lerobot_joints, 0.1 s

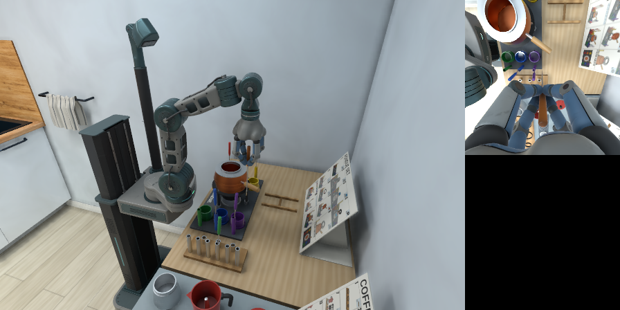R joints 30 -37 -5 80 -1 105 55, 480 -45 1216, 0 -1 -100, 70 -72 0, 6, tips 0 -12 157, 13 0 157, 0 13 157, -13 0 157. Torso joints 592. Base. Camera 655 -794 1671, -26 83 -49, 95 30 0
{"j1.pos": 29.7, "j2.pos": -37.4, "j3.pos": -5.2, "j4.pos": 80.0, "j5.pos": -1.1, "j6.pos": 105.4, "j7.pos": 54.6, "grip.pos": 4, "thumb_x.pos": 0.0, "thumb_y.pos": -12.4, "thumb_z.pos": 156.9, "index_x.pos": 12.6, "index_y.pos": 0.0, "index_z.pos": 157.0, "middle_x.pos": 0.0, "middle_y.pos": 12.7, "middle_z.pos": 157.1, "ring_x.pos": -12.7, "ring_y.pos": 0.0, "ring_z.pos": 156.9, "t1.pos": 592.0, "forward.pos": 0.0, "left.pos": 0.0, "turn_left.pos": 0.0}

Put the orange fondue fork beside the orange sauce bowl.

{"j1.pos": 23.2, "j2.pos": -39.2, "j3.pos": -6.9, "j4.pos": 80.9, "j5.pos": 0.3, "j6.pos": 106.3, "j7.pos": 61.4, "grip.pos": 0, "thumb_x.pos": 0.0, "thumb_y.pos": -0.4, "thumb_z.pos": 149.9, "index_x.pos": -5.2, "index_y.pos": 0.0, "index_z.pos": 146.6, "middle_x.pos": 0.0, "middle_y.pos": -5.2, "middle_z.pos": 146.0, "ring_x.pos": 5.0, "ring_y.pos": 0.0, "ring_z.pos": 146.6, "t1.pos": 592.0, "forward.pos": 0.0, "left.pos": 0.1, "turn_left.pos": 0.0}
